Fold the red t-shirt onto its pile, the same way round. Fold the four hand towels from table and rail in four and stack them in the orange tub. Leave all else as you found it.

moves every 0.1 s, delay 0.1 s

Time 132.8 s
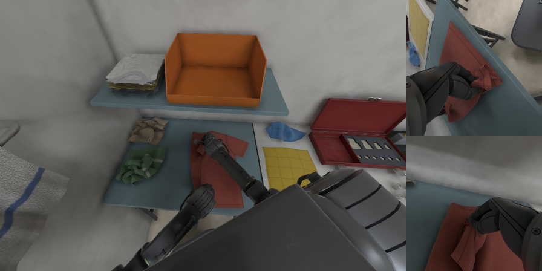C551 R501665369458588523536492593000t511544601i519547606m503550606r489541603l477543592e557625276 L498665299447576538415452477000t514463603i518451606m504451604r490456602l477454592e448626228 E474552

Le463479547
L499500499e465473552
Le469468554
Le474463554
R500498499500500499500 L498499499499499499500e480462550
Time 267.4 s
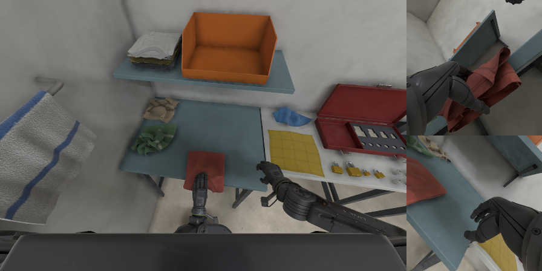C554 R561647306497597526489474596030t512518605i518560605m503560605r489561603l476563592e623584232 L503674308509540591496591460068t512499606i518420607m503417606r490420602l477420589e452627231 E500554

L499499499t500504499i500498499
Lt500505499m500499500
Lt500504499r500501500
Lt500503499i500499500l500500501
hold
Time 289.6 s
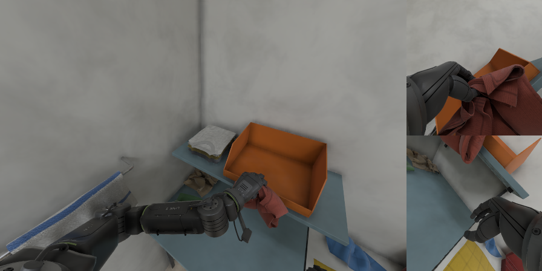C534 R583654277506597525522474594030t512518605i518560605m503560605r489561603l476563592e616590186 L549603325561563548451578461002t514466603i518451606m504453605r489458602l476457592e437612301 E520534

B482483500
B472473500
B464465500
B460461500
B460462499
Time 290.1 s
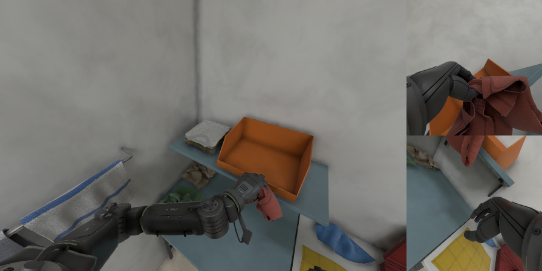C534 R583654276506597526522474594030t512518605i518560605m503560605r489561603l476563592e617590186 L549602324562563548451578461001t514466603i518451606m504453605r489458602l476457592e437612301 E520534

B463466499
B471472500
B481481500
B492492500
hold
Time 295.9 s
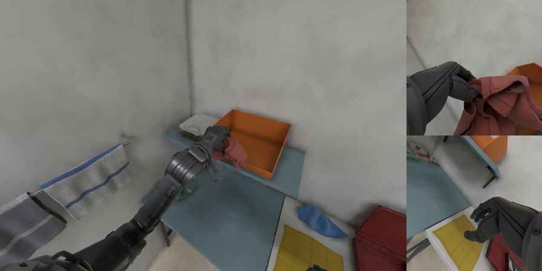C534 R583654277506597525522474594030t512518605i518560605m503560605r489561603l476563592e616590186 L522575354547557568467582454001t513466603i518451606m504453605r489458602l476457592e446622290 E520534

hold
hold
hold
L488489508501499499500
L478480518502497498500
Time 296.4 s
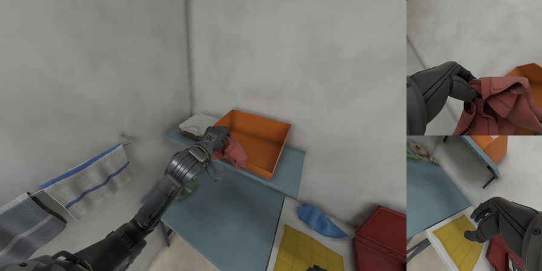C534 R583654277506597525522474594030t512518605i518560605m503560605r489561603l476563592e616590186 L522575354547557567467582454001t513466603i518451606m504453605r489458602l476457592e445622290 E520534

L469472525503496497500
L465469527503496498500
L463468527502496498500
L463469526
L462469526501497499500
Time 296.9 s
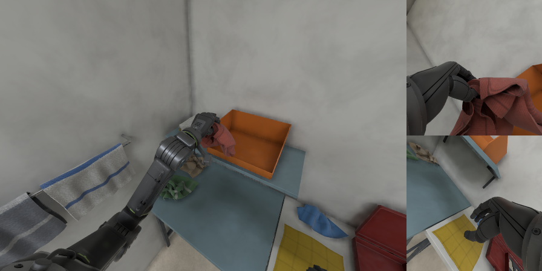C534 R583654277506597525522474594030t512518605i518560605m503560605r489561603l476563592e616590186 L510564364545554571471584455001t513466603i518451606m504453605r489458602l476457592e439615298 E520534

L462470525
L466474522
L472480517
L482487510
L491493504500499500500
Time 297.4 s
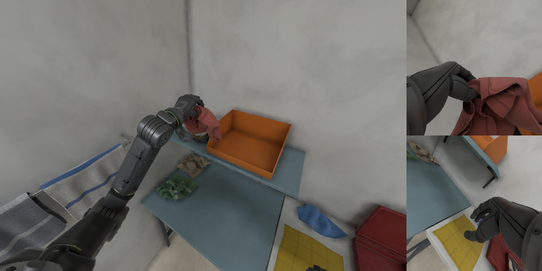C534 R583654277506597525522474594030t512518605i518560605m503560605r489561603l476563592e617590186 L497554374544553572473585455001t513466603i518451606m504453605r489458602l476457592e430607303 E520534

hold
hold
L499499499
hold
hold
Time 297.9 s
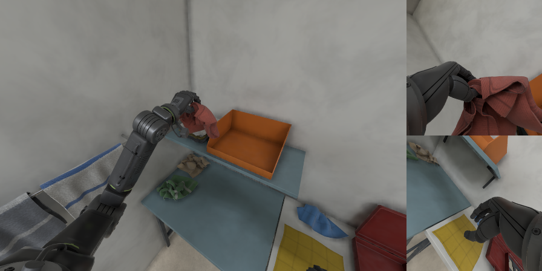C534 R583654277506597525522474594030t512518605i518560605m503560605r489561603l476563592e616590186 L496553375544553573473585454001t513466603i518451606m504453605r489458602l476457592e430607304 E520534

hold
hold
hold
hold
hold
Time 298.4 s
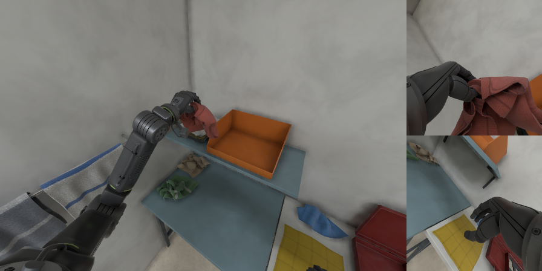C534 R583654277506597525522474594030t512518605i518560605m503560605r489561603l476563592e617590186 L496553375544553573473585454001t513466603i518451606m504453605r489458602l476457592e430607304 E520534

hold
hold
hold
Le513507498
Le528514496
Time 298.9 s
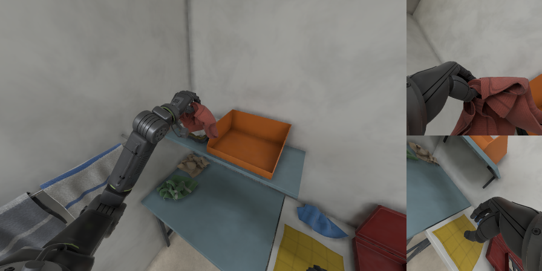C534 R583654277506597525522474594030t512518605i518560605m503560605r489561603l476563592e617590186 L496553375544553573473585454001t513466603i518451606m504453605r489458602l476457592e431607304 E520534

Le542519495
Le550520494
Le553517493
Le542512494
hold
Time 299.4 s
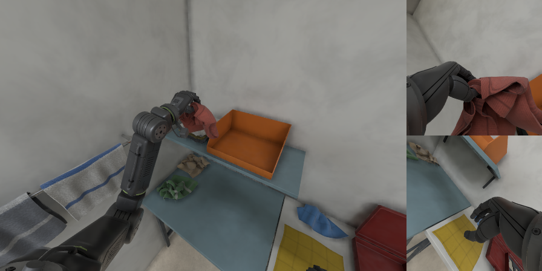C534 R583654277506597525522474594030t512518605i518560605m503560605r489561603l476563592e616590186 L496553375544553573473585455001t513466603i518451606m504453605r489458602l476457592e445613302 E520534

hold
hold
hold
hold
hold
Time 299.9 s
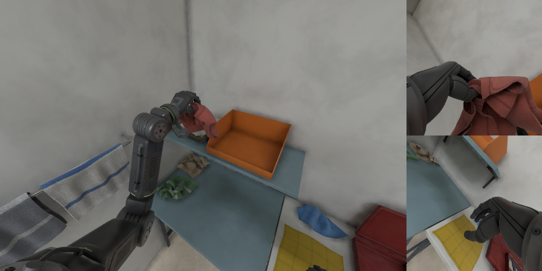C534 R583654277506597525522474594030t512518605i518560605m503560605r489561603l476563592e616590186 L496553375544553573473585455001t513466603i518451606m504453605r489458602l476457592e451614301 E520534

hold
hold
hold
hold
hold
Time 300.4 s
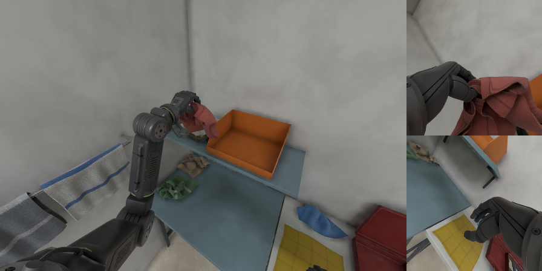C534 R583654277506597525522474594030t512518605i518560605m503560605r489561603l476563592e616590186 L496553375544553573473585455001t513466603i518451606m504453605r489458602l476457592e451614301 E520534

hold
hold
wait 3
B507506500
B519515500
B531525500
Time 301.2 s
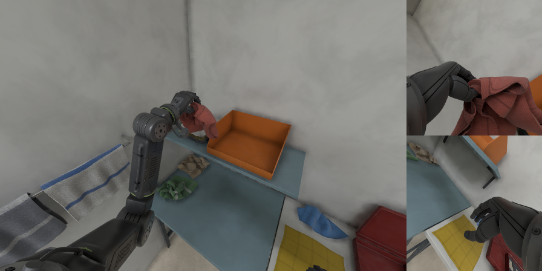C534 R582654278505596526522473594030t512518605i518560605m503560605r489561603l476563592e615591190 L495552375544552573473585455001t513466603i518451606m504453605r489458602l476457592e450615304 E520534

B538531500
L496505510 B542534500
B540533500
B534529500
B525521500
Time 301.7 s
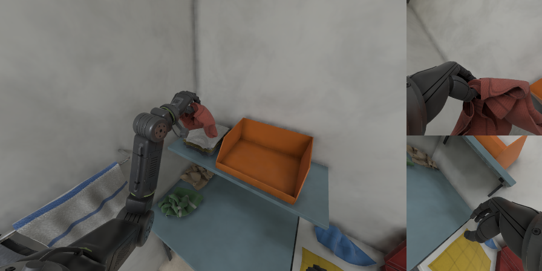C535 R583654276506597525522475594030t512518605i518560605m503560605r489561603l476563592e617590183 L496554374544553572473585454001t513466603i518451606m504453605r489458602l476457592e452614298 E520534

B513510500
hold
hold
Lr500501500
hold
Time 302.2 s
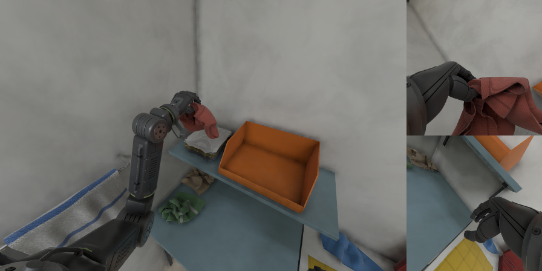C534 R582654277506596526522474594030t512518605i518560605m503560605r489561603l476563592e616590187 L495553374544553573473585455001t513466603i518451606m504453605r489458602l476457592e450615302 E520534

hold
hold
hold
hold
hold
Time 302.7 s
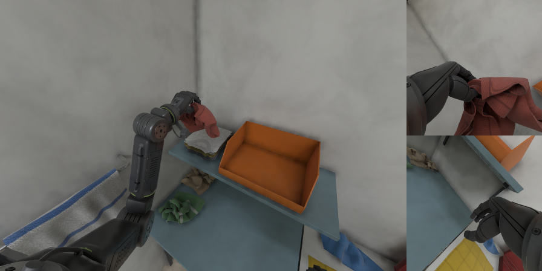C534 R583654277506597525522474594030t512518605i518560605m503560605r489561603l476563592e617590186 L496554374544553573473585454001t513466603i518451606m504453605r489459602l476457592e451614300 E520534

hold
hold
hold
hold
hold
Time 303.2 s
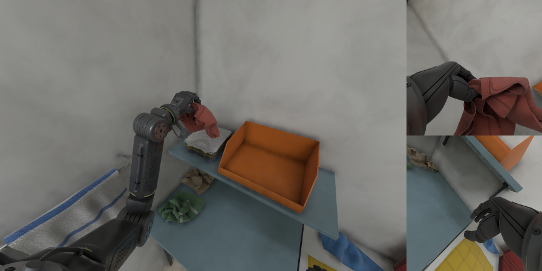C534 R583654277506597525522474594030t512518605i518560605m503560605r489561603l476563592e616590186 L496554375544553573473585454001t513466603i518451606m504453605r489459602l476457592e451614301 E520534

hold
hold
hold
hold
hold
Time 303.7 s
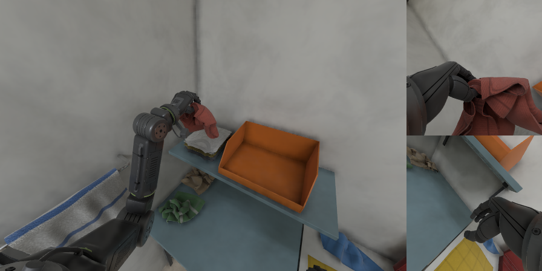C534 R583654277506597525522474594030t512518605i518560605m503560605r489561603l476563592e616590186 L496554375544553573473585454001t513466603i518451606m504453605r489459602l476457592e451614301 E520534

hold
hold
hold
hold
hold
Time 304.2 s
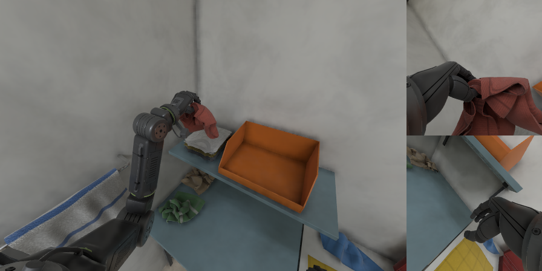C534 R583654277506597525522474594030t512518605i518560605m503560605r489561603l476563592e616590186 L496554375544553573473585454001t513466603i518451606m504453605r489459602l476457592e451614301 E520534

hold
hold
L499499500
L501499506
L503499513499500501500
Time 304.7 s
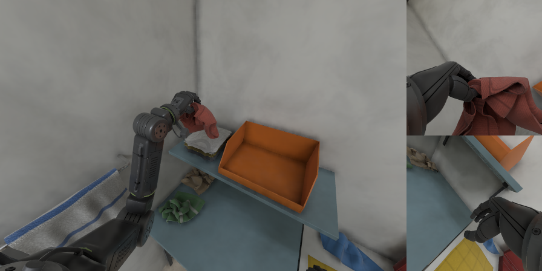C534 R583654277506597525522474594030t512518605i518560605m503560605r489561603l476563592e616590186 L496553375544553573473585455001t513466603i518451606m504453605r489459602l476457592e451614301 E520534

L506500524498501501500
L509501533497501502500
L512502538497501502500
L513502537
L509501526498500501500
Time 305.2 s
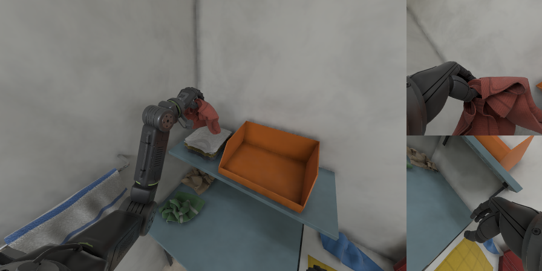C534 R583654277506597525522474594030t512518605i518560605m503560605r489561603l476563592e616590186 L499554386543556570471583452001t513466603i518451606m504453605r489459602l476457592e452610306 E520534

L505500514
hold
hold
hold
hold
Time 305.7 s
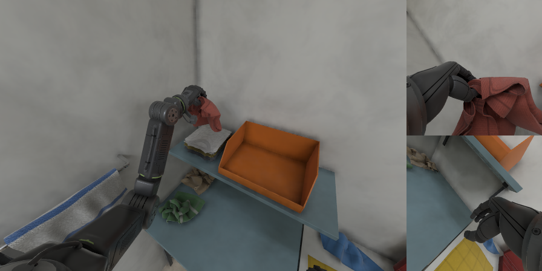C534 R583654277506597525522474594030t512518605i518560605m503560605r489561603l476563592e616590186 L501554391543557570470582451001t513466603i518451606m504453605r489459602l476457592e454606309 E520534

hold
hold
L499499498
hold
hold
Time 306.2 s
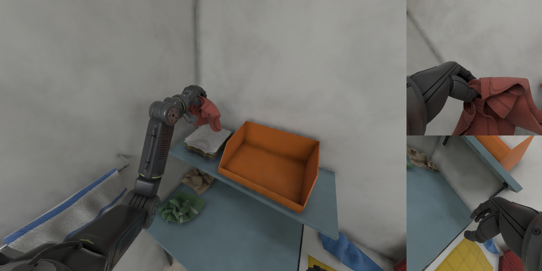C534 R583654277506597525522474594030t512518605i518560605m503560605r489561603l476563592e616590186 L501554391543557570470582451001t513466603i518451606m504453605r489459602l476457592e454606309 E520534

hold
hold
hold
hold
hold
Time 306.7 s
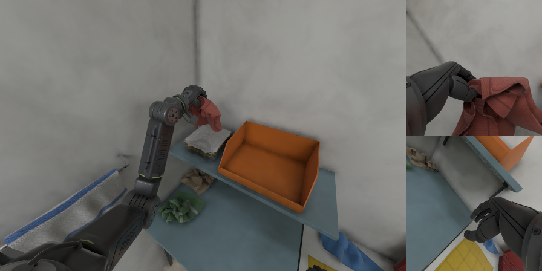C534 R583654277506597525522474594030t512518605i518560605m503560605r489561603l476563592e616590186 L501555391543557570470582451001t513466603i518451606m504453605r489459602l476457592e454606309 E520534

hold
hold
L506500510499501501500
L513502523498501502500
L521503534497501503500
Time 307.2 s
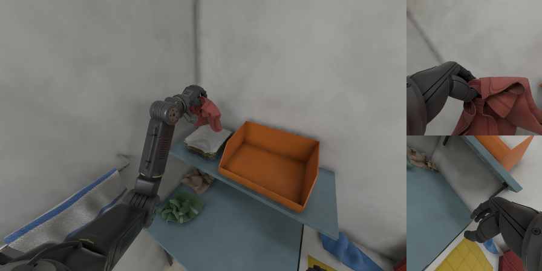C534 R583654277506597525522474594030t512518605i518560605m503560605r489561603l476563592e617590186 L503555394543558569469581450001t513466603i518451606m504453605r489459602l476457592e455605310 E520534

L526504540495500503500
L529505542495500503500
L528505540495500503500e515464521
L520503528496500503500e507472515
L510501515
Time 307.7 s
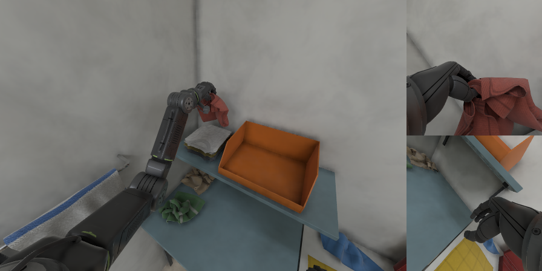C534 R583654277506597525522474594030t512518605i518560605m503560605r489561603l476563592e616590186 L513557410541565564465576445001t513466603i518451606m504453605r489459602l476457592e461593317 E520534

hold
L499499501
hold
hold
hold
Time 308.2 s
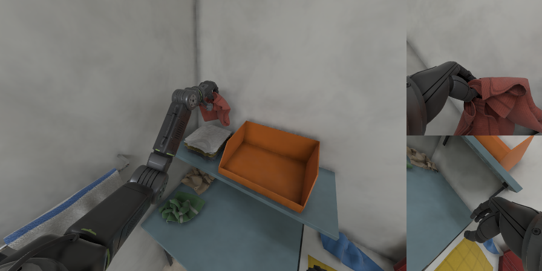C534 R583654277506597525522474594030t512518605i518560605m503560605r489561603l476563592e616590186 L515557411540566564465575445001t513466603i518451606m504453605r489459602l476457592e461591318 E520534

hold
hold
hold
hold
hold
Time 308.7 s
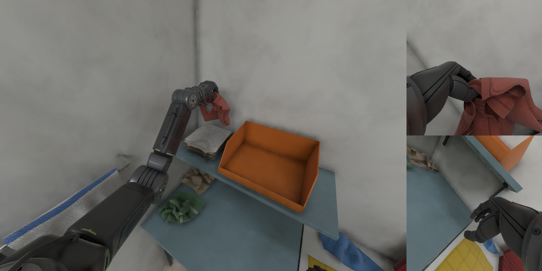C534 R583654277506597525522474594030t512518605i518560605m503560605r489561603l476563592e616590186 L515557411540566564465575445001t513466603i518451606m504453605r489459602l476457592e461591318 E520534

hold
L504503508498499501500
L509508515496499502500
L509516515495499503500
L506522508495500503500
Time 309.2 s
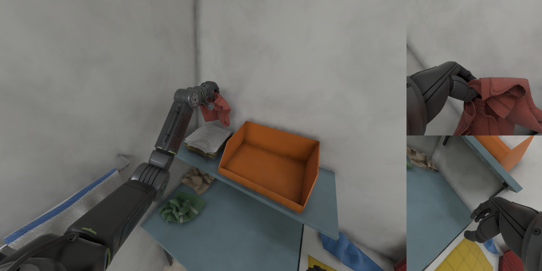C534 R583654277506597525522474594030t512518605i518560605m503560605r489561603l476563592e616590186 L516559414539568563464574442001t513466603i518451606m504453605r489459602l476457592e462589319 E520534

L500526501496500502500
L497525497497500501500
L496518496
hold
hold
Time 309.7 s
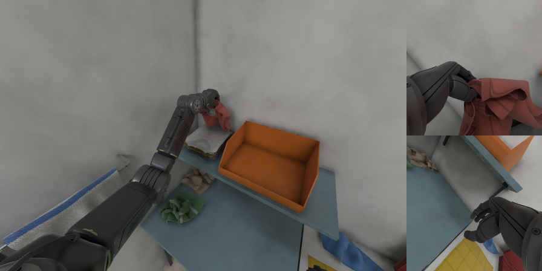C534 R583654277506597525522474594030t512518605i518560605m503560605r489561603l476563592e616590186 L517568415537571559463570439001t513466603i518451606m504453605r489459602l476457592e463591318 E520534

hold
L499500499500500501500
hold
hold
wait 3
L497501496501500499500
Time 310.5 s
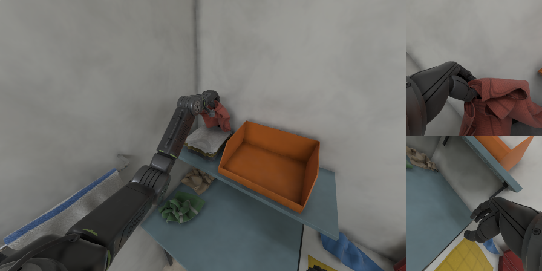C534 R583654277506597525522474594030t512518605i518560605m503560605r489561603l476563592e616590186 L517569415536572559462569439001t513466603i518451605m504453605r489459602l476457592e463591318 E520534

L495503493
L492507489502500498500
L490510486503500498500
L488512484504500498500
L488513483504501498500
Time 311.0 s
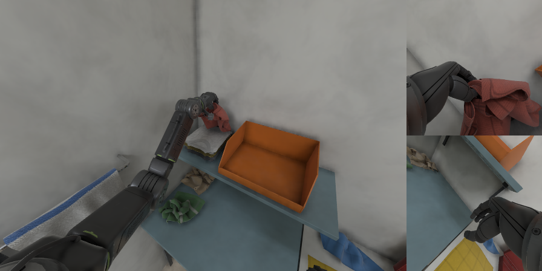C534 R583654277506597525522474594030t512518605i518560605m503560605r489561603l476563592e616590186 L515571412538570561463572441001t513466603i518451605m504453605r489459602l476457592e460597315 E520534

L488514483505501498500
L488515483505500497500
L488516483505500497500
L489516484505500497500
L492511489
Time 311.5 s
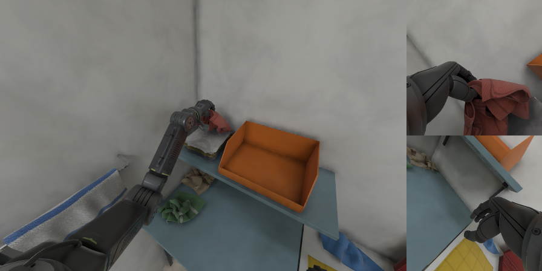C534 R583654277506597525522474594030t512518605i518560605m503560605r489561603l476563592e616590186 L511576407540565565466576445001t513466603i518451606m504453605r489459602l476457592e456605310 E520534

L495506493502500498500
hold
hold
hold
hold
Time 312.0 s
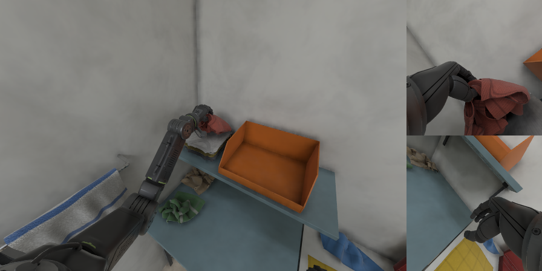C534 R583654277506597525522474594030t512518605i518560605m503560605r489561603l476563592e616590186 L509579404541562567467579448001t513466603i518451606m504453605r489459602l476457592e453609306 E520534

L499499499
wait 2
L497505495502500499500
L494511490504500498500
L491515487505500497500
L490517486506501496500
L490517485506501496500
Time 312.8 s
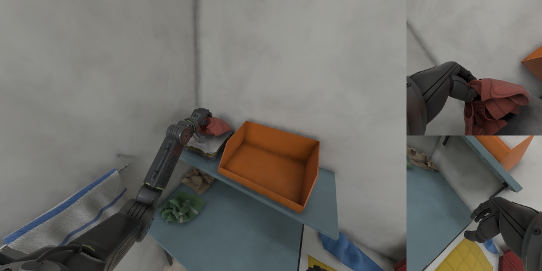C534 R583654277506597525522474594030t512518605i518560605m503560605r489561603l476563592e616590186 L508582401543558569469581451001t513466603i518451606m504453605r489459602l476457592e452612303 E520534

L490518486506500496500
L490518486506500496500
L490518487506500496500
L492516488505500497500
L494513490504500497500
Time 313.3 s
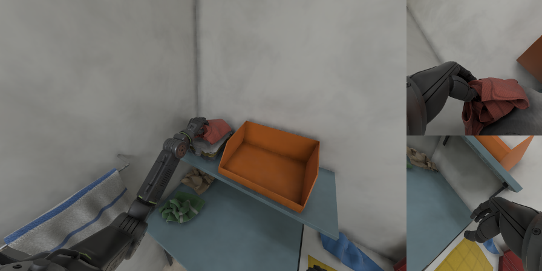C534 R583654277506597525522474594030t512518605i518560605m503560605r489561603l476563592e616590186 L504590397546550574474587458001t513466603i518451606m504453605r489459602l476457592e446618296 E520534

hold
L497504496
hold
hold
hold
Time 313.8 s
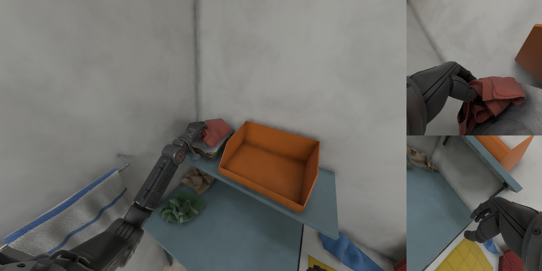C534 R583654277506597525522474594030t512518605i518560605m503560605r489561603l476563592e616590186 L503592395547547575475588460001t513466603i518451606m504453605r489459602l476457592e443620293 E520534

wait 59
L496500500500499500500
L494501501500497500500
L490503502500495500500
L488505502500494500500
L487507501500493500500
L487509499500492500500
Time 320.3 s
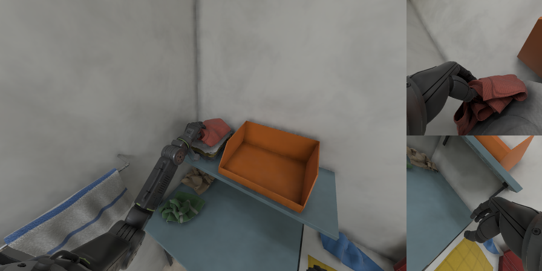C534 R583654277506597525522474594030t512518605i518560605m503560605r489561603l476563592e616590186 L501593396544547577477588459001t513466603i518451606m504453605r489459602l476457592e445621291 E520534

L488510498500493500500
L490511497500494500500
L492510497
L494509497
L496506497
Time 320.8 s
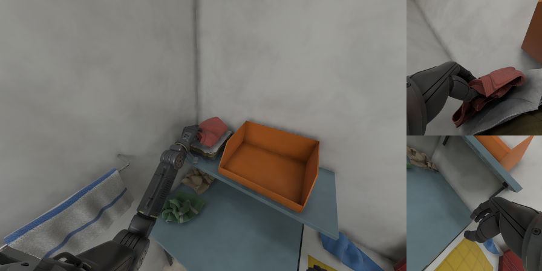C534 R583654277506597525522474594030t512518605i518560605m503560605r489561603l476563592e616590186 L496597395537547580481588457001t513466603i518451606m504452605r489459602l476457592e449624287 E520534

L497503498500499500500
hold
L499500499
hold
hold
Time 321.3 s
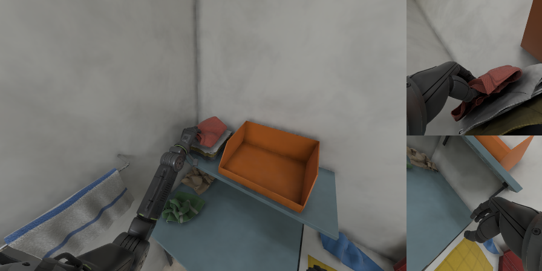C534 R583654277506597525522474594030t512518605i518560605m503560605r489561603l476563592e616590186 L496599395536547581481588457001t513466603i518451606m504452605r489458602l476457592e449625286 E520534

hold
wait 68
L501500497500502500500
L504500495501504500500
L507501491501508500500
L509501489500510500500
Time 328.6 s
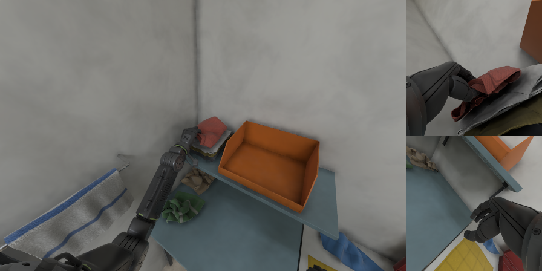C534 R583654277506597525522474594030t512518605i518560605m503560605r489561603l476563592e616590186 L497599394538547580480588458001t513466603i518451606m504452605r489458602l476457592e446625286 E520534

L509501487500512500500
L507501487500512500500
L504501487500510500500
L500500488
L499500491
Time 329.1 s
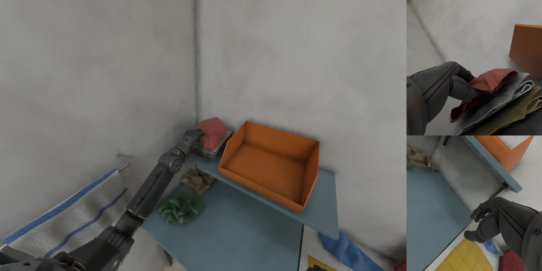C534 R583654277506597525522474594030t512518605i518560605m503560605r489561603l476563592e617590186 L500599390548547574474588461001t513466603i518451606m504453605r489459602l476457592e437622288 E520534

L499499494
L500499497500501500500
hold
hold
hold
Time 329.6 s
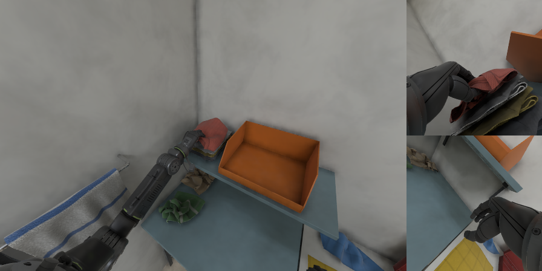C534 R583654277506597525522474594030t512518605i518560605m503560605r489561603l476563592e616590186 L500599388550547573473588462001t513466603i518451606m504453605r489459602l476457592e433621288 E520534

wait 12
Lt502481492i499514495
L499498499t501489496i499509497m500503498r500497500l500497500
L499497499t500501500i500502499m500499499r500492500l501495500
L499496499t500505501i500499500m500498500l500493500
L499496498t500511501i501494499m500493500r500490500l500491500
L499495498t500507500i500498499m500497500r500496500l500495500
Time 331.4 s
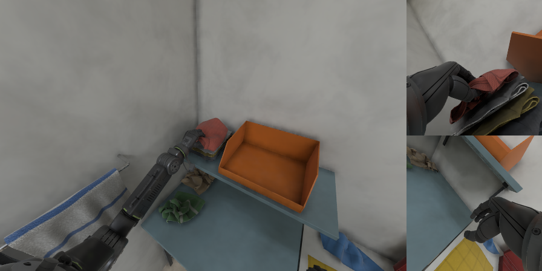C534 R583654277506597525522474594030t512518605i518560605m503560605r489561603l476563592e617590186 L500599388550547573473588462007t513469604i517450606m504451605r489452602l477451592e434621288 E520534

L499495498t500509500i500493499m500493500r500492500l500494500
L498495497499500500500t500502500i500498500m500498500r500497500
L494496490t500505500i500494500m500494500r500493500l500492500
L489496483500499500500t500502500i500497500m500497500r500497500l500495500
L486496476500498500500t500504500i500495500m500495500r500495500l500494500
